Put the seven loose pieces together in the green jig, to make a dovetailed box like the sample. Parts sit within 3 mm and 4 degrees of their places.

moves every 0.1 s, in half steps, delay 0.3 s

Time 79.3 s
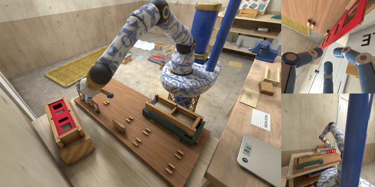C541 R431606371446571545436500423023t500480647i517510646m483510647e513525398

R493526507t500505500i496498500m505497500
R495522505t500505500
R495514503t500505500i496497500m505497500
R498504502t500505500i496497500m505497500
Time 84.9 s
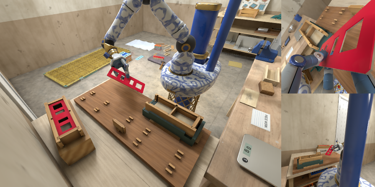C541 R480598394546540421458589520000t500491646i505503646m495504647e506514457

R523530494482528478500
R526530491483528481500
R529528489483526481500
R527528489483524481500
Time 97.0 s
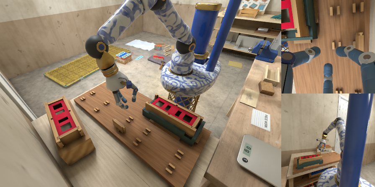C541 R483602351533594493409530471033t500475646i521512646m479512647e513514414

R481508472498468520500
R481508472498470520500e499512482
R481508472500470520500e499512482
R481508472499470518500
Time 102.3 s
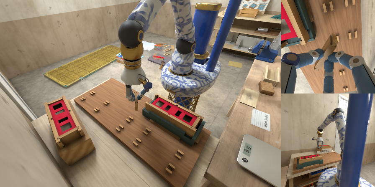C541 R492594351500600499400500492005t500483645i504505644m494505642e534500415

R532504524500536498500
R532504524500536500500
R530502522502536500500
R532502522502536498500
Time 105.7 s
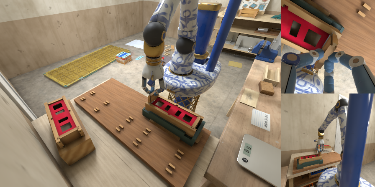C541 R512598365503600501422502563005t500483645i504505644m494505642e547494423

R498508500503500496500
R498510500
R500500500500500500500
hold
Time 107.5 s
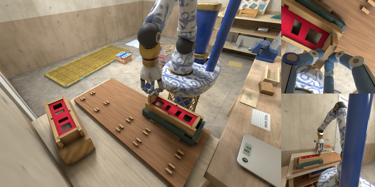C541 R511598364510599508423502564005t500483645i504505644m494505642e543496419

hold
R498502500
R498504498
R498504498498498500500
R500504500498498502500
R502504502495500503500
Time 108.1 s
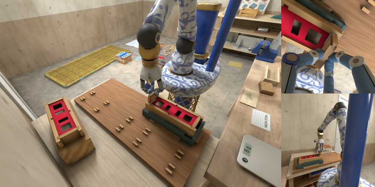C541 R511598364510599508423502564005t500483645i504505644m494505642e543496419

R502504502495500505500
R502506502495500505500
R502508502
R502508500498500502500
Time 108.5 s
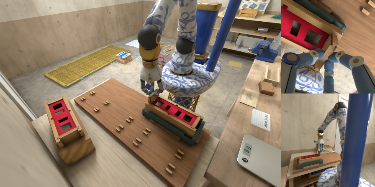C541 R511599364509599506422503563005t500483645i504505644m494505642e543496419

R500510500
R500510500
R500510500
R500510500
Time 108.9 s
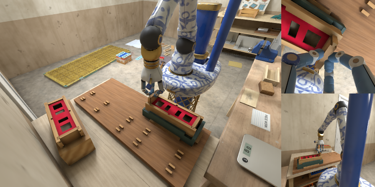C541 R511601364507600504422503563005t500483645i504505644m494505642e544495420

R500510500
R500510500
R500510500
R500510500
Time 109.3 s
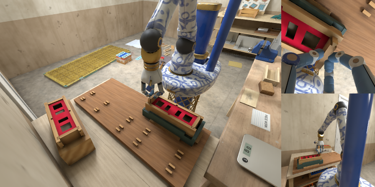C541 R511603364507600504422503563005t500483645i504505644m494505642e544495420

R500512500
R500512500
R500510500
R500510500
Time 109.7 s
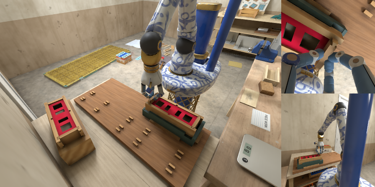C541 R511605364507600504422503563005t500483645i504505644m494505642e543496419

R500510500
hold
R500500500
hold
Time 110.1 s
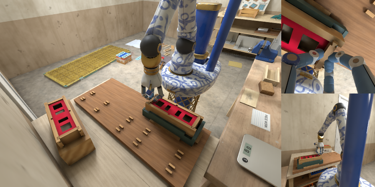C541 R511608365507600504422503563005t500483645i504505644m494505642e542497418

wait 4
R498500498t500520490i480486483m519487486
Rt500508496i491494494m508494495
R498498498t500499500i500500501m500500501
Rt500499500i501500500m499500500
Rt500499500i501501500m499501500
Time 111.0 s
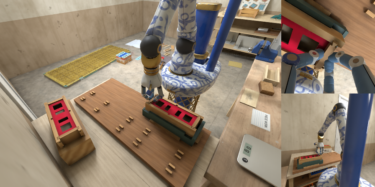C541 R511608365507600504422503563005t500483645i504505644m494506643e542497417

R500498498t500499500i501501499m499501499
R500496500t500497499i503501499m498501499
R502494500
Rt500499500m498500500
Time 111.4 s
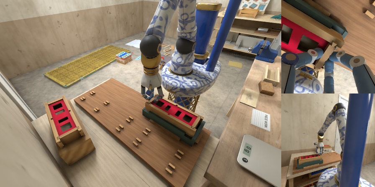C541 R511608364506600504422503563010t500481646i506507645m492507644e542497417

Ri505502501m495502502
Rt500501501i509503502m493502503
Rt500500501i509503502m493503503
R500496500m495502502
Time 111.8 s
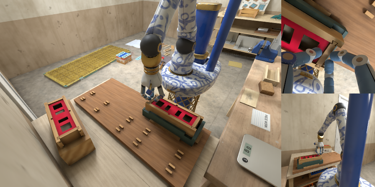C541 R511607364506600504422503563014t500478645i508508644m490508643e542496418

R500482500i504501501m496501501
R496464499t500497500i504502500m496502500
R482452497495504507500t500492500i508504500m491504500
R467448492489508514500t500488500i511506500m489506500
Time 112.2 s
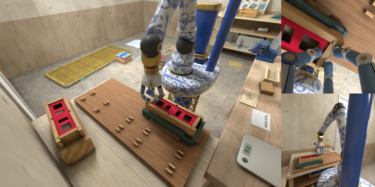C541 R511607364506600504422503563024t500479646i517511646m484510646e543496418

R452460487484512519500
R438476482479514523500
R432486481479516526500
R434486481478518528500
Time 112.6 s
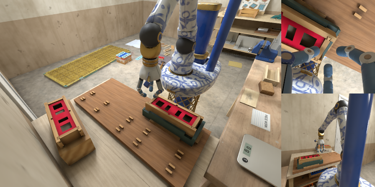C541 R508597363502600500424501565040t500472646i524514646m476514646e546494422

R433486479478516528500
R435488479478516528500
R438490482479514526500
R448490484481512523500
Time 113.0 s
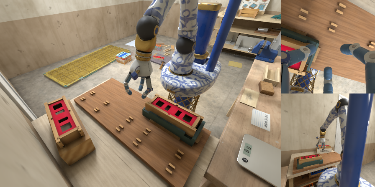C541 R494593358483597485432499573052t500466646i529517647m471517646e547493425

R461492489486510518500
R475496491491506513500
hold
R496500499
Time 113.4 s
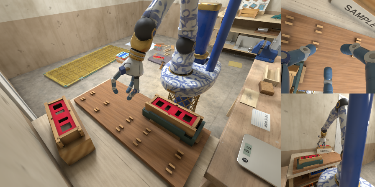C541 R480590354465590474440500580052t500466646i530517647m471517646e547493424

hold
hold
hold
hold
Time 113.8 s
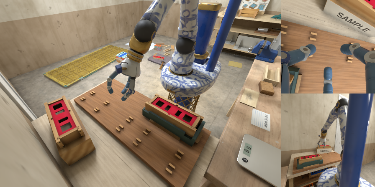C541 R477590353459587472442500582052t500466646i530517647m471517646e548493424

R498500500
hold
hold
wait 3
R500500502
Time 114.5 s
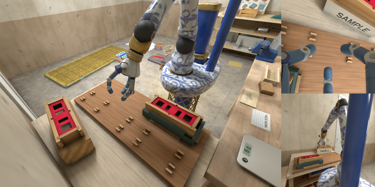C541 R477590352459587472442500582052t500466646i530517647m471517646e547493424

hold
hold
hold
hold
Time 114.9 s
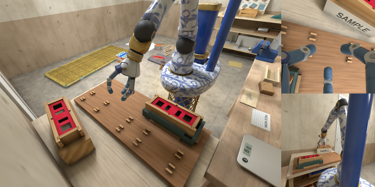C541 R477590353459587472442500582052t500466646i530517647m471517646e547493424

hold
hold
hold
hold
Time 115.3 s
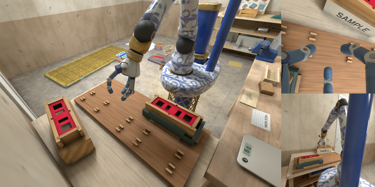C541 R476590353459587472442500582052t500466646i530517647m471517646e547493424

done
